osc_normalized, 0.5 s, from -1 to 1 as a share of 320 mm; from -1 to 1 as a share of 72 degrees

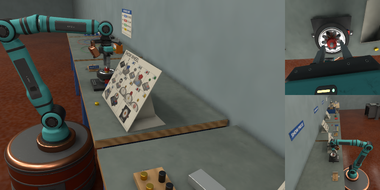R 352 215 140, 0 0 -100, 83 -55 0, 47. Base. Camera 1177 -897 535, -41 82 -40, 88 47 4

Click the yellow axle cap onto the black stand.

[0.138, -0.293, 0.010, 0.004, -0.002, 0.266, 0.21, 0.000, 0.000, 0.000]
